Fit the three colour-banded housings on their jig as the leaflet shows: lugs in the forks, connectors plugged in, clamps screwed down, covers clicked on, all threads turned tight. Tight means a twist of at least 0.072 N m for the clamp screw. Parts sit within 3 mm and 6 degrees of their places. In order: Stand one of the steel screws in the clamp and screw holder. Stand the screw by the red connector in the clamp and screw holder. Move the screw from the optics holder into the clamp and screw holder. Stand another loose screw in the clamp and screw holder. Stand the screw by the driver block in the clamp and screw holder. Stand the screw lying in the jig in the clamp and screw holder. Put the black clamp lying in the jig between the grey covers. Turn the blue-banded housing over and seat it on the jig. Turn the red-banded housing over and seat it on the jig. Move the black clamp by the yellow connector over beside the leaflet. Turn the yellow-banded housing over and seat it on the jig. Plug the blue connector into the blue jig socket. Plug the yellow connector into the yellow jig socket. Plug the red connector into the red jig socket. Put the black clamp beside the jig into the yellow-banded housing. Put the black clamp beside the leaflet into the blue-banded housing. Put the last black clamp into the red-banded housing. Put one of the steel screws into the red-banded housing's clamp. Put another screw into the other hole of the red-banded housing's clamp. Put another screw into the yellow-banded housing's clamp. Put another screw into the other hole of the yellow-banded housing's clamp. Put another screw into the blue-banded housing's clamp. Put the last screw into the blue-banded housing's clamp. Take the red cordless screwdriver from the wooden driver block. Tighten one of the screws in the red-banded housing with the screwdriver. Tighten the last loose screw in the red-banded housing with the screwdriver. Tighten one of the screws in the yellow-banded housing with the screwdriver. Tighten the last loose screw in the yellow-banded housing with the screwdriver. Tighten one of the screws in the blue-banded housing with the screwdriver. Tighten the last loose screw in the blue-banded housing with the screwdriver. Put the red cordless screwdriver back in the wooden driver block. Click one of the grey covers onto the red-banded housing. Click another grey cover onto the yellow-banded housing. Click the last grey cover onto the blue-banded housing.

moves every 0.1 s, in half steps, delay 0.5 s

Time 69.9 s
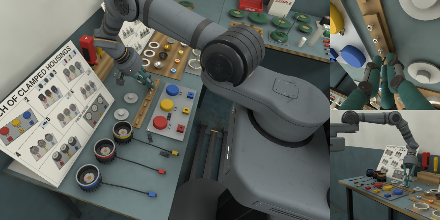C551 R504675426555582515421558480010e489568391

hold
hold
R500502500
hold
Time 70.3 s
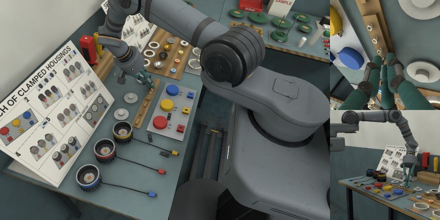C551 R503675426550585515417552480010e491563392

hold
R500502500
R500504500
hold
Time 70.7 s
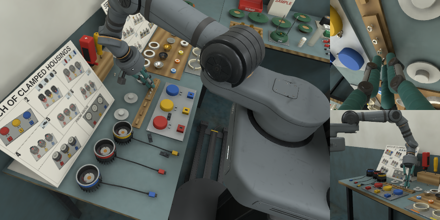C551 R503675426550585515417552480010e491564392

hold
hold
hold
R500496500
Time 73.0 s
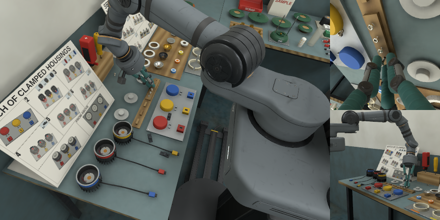C551 R504675426551584516418554480010e490564391

R500502500
hold
R500502500
R500504500
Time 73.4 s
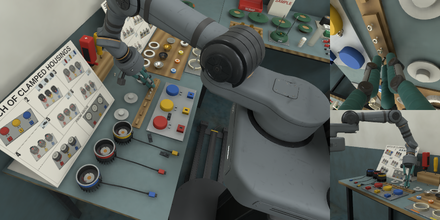C551 R504675426552584516418554480010e490565391

hold
hold
hold
hold
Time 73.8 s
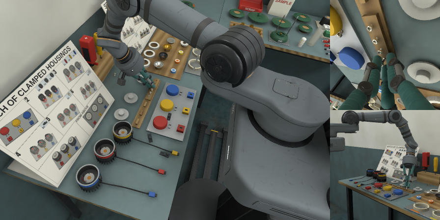C551 R504675426552584516418554480010e490565391

hold
R500496500
R500490500
hold
R500500500
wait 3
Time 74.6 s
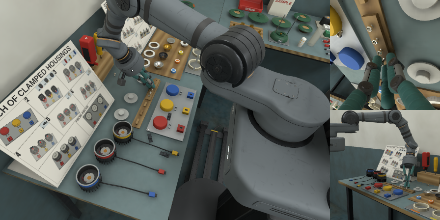C551 R504675426552584516418554480010e490564391

hold
hold
hold
hold
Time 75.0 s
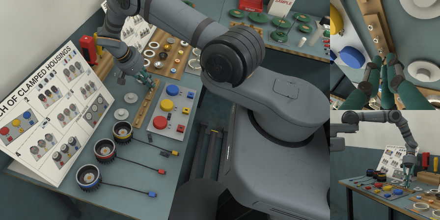C551 R504675426552584516418554480010e490564391

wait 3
R499502502499500494500
R497502501498502492500
hold
R500502500
hold
R500502500
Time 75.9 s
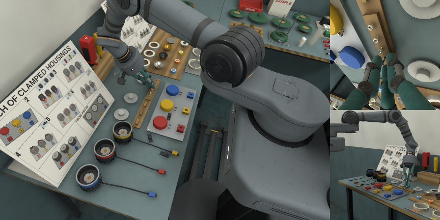C551 R504675426553583516419555480010e490565391

hold
R500502500
R500502500
R500502500
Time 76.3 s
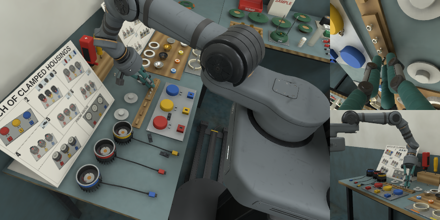C551 R503675426555582515420557481010e490568391

R500502500
R500504500
hold
hold
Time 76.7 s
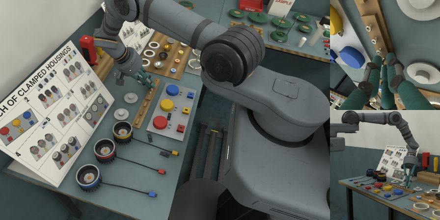C551 R503676426555582515420557481010e490568391

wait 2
R500496500
R500490500
hold
R500500500
hold
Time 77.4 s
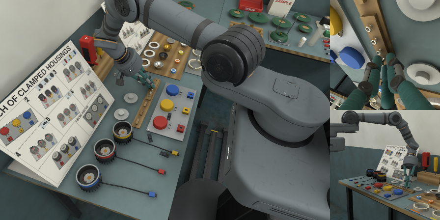C551 R503676426555582515420557481010e489568391

hold
R500500500
hold
hold
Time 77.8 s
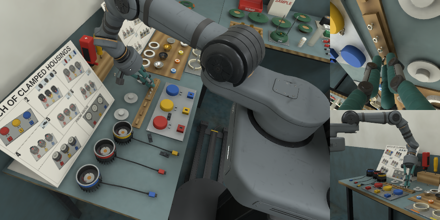C551 R503675426555582515420557481010e490567391

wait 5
R500500500501498503500
R501500498501498506500
R502500497501498506500
hold
hold
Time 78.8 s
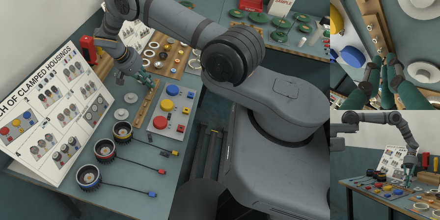C551 R503675426555582515420557481010e490567391

R500502500
R500504500
hold
R500502500
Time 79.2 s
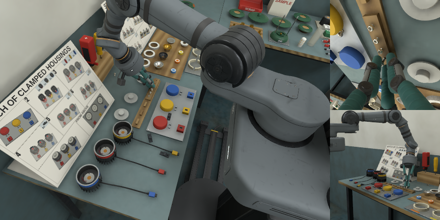C551 R504675425552584517419554480010e490564391

hold
R500502500
R500504500
hold
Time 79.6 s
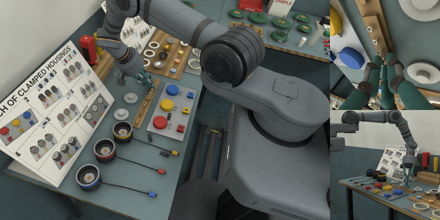C551 R504675425552584516419555480010e490565391

R500504500500500500500
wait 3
R499496502
R499492502
hold
R503500499
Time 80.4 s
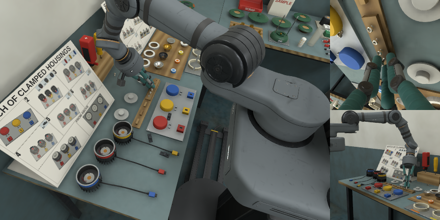C551 R504675425553583517419555480010e490566391

hold
hold
hold
hold
hold
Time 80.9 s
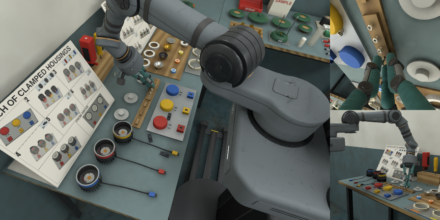C551 R503674426552584517419555480010e490564391

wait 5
R500502500501500498500
hold
R500502500501500498500
hold
hold
R499500502
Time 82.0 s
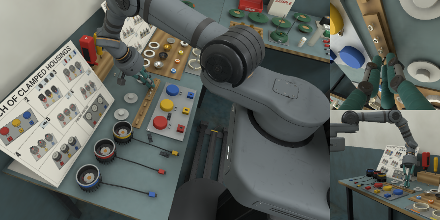C551 R504675426552584517419555480010e490565391

R499502502
hold
R500502500
hold
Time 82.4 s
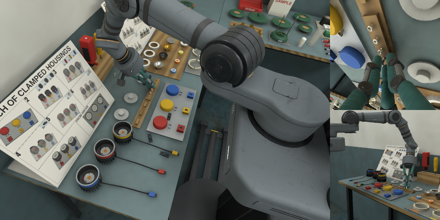C551 R504675426553583517419556480010e489566391

R500502500
R500504500
hold
hold
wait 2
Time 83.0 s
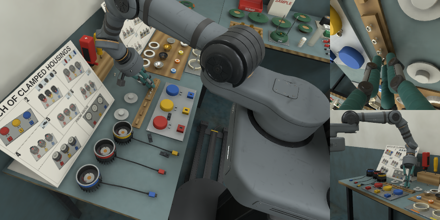C551 R504675426553583517419556480010e489566391

R501496498
R501490498
hold
R500498500
R500502500
hold
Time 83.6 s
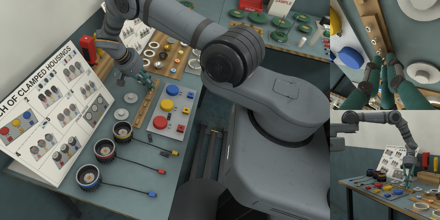C551 R503676426553583517419556480010e489566391

hold
hold
hold
hold
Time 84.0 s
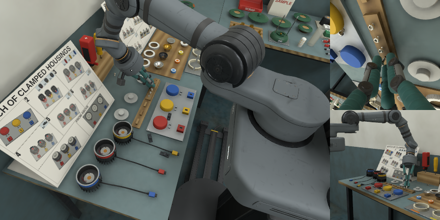C551 R504674426553583517419556480010e489565390

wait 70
R499498502500516500500
R498496503499534502500
R499496504498542503500
R501500506498542503500
R501500506499542502500
R499502504500542500500
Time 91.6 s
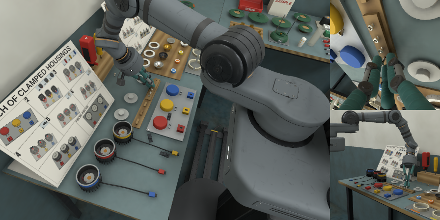C551 R504674426554583516419556482010e490566391

R499502504500540500500
R502502504500534500500
R501502503500520500500
hold
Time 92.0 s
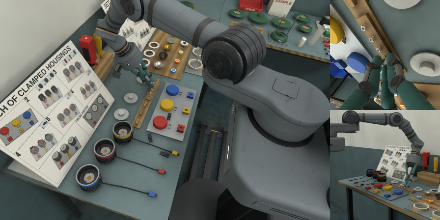C551 R503674427555584501416555503010e493571396

hold
hold
hold
hold
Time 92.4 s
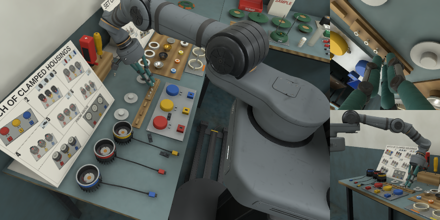C551 R504674428552584484421555529010e500583402

hold
hold
hold
hold
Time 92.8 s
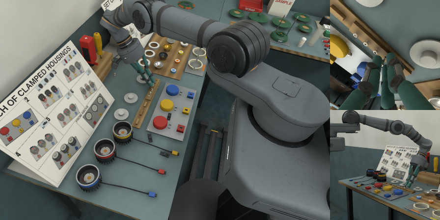C551 R504674428552584484422555530010e500583402

R502502501500502500500
R503506499
hold
R500502500
hold
R500502500
hold
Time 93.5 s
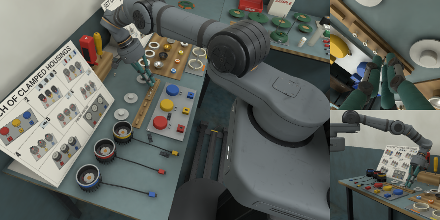C551 R504675428552584483422555530010e500584402

R500502500
R500502500
hold
R502502501
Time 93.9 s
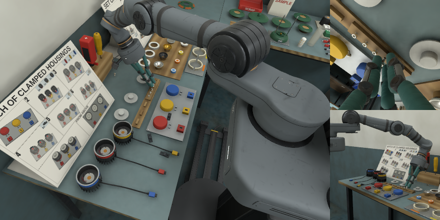C551 R504675428552584483422555530010e500584402

R500504500
hold
hold
R500500500
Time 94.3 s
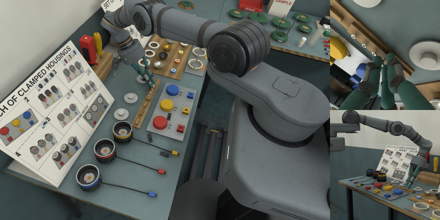C551 R504675428552584483422555530010e500585402

hold
hold
hold
hold
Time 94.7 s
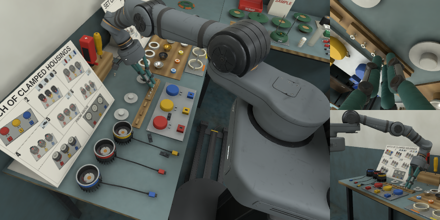C551 R504676428552584483422555530010e500585402

R500500500500500500510
R500500500500500500508
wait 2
R500500500
R500486500
R500468500
R500448500
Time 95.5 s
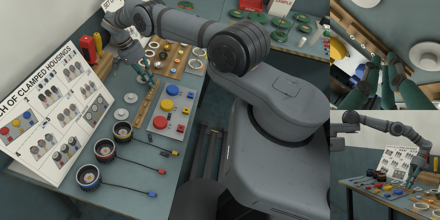C551 R504676428552584483422555530017e500585402

R498436499
R500422500
R501412498
R503406499
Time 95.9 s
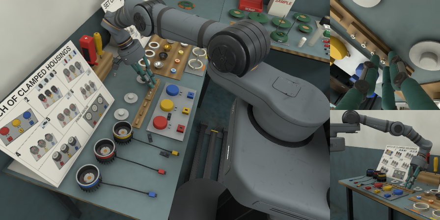C551 R504674428552584483422555530018e500581403

R501408498
R501422498
R501442498
R501466498
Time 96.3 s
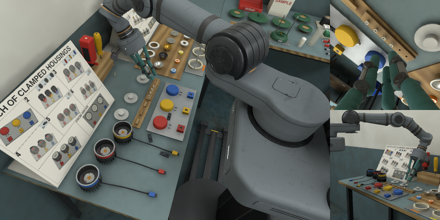C551 R504659428551584484422554531018e499564402

hold
hold
R500500500
hold
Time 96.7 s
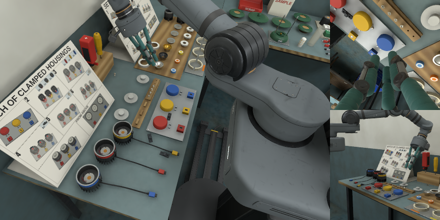C551 R504641428551584484421554531019e501551400

B500494500
B500480500
B500465500
B500457500
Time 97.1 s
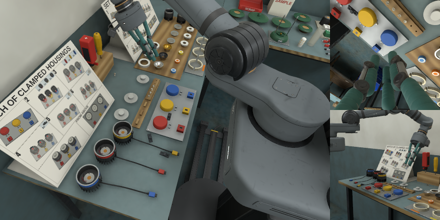C551 R504638428552584483422554530018e501551400

B500460500
B500472500
hold
hold
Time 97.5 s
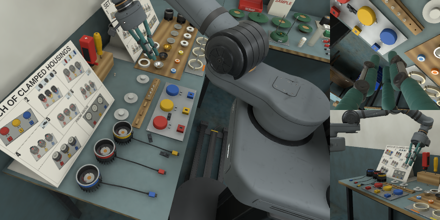C551 R505637432552584484422555531018e503551407

hold
R500500500
hold
hold
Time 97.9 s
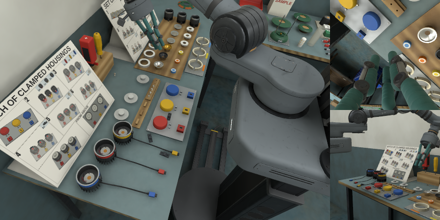C551 R510638448552584483422555530018e506551420

hold
hold
hold
hold
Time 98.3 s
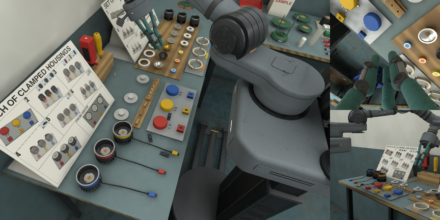C551 R509638446552584483422555530018e506551419

R500478500500500500507
R500456500
R500452500
R501462498
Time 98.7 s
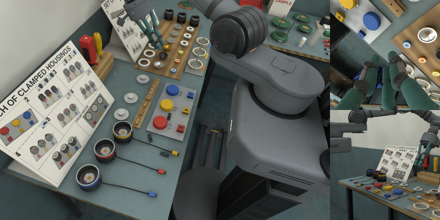C551 R509638446552584483422555530019e506551419

R500478500
hold
hold
hold
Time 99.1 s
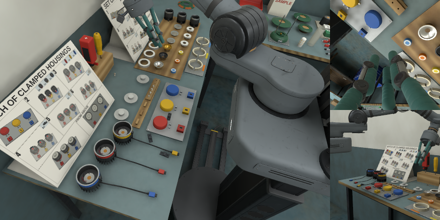C551 R509632447552584483422554531025e507546418

hold
R500500500499498502500
R500504500496492502500
R498508499492486504500
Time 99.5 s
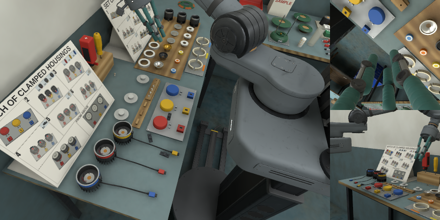C551 R509628447552584483422554530026e508545418

R496512499487476506500
R494516501485468509500
R492520502481462511500
R488522500477454513500
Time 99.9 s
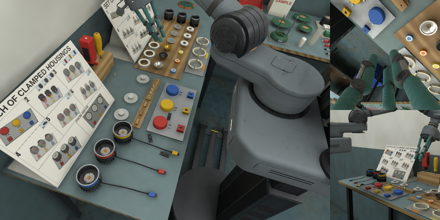C551 R509628447552584484421554528026e508545418

R487526498473446516500
R485530497471442519500
R484532499470436521500
R482534498470430521500
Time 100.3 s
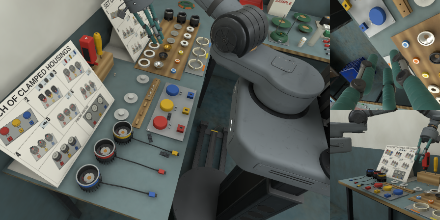C551 R508632447550585485414551503026e507545418

R477536495469426522500e494500491
R474538492469422522500
R473540490470420523500
R475538491470418523500
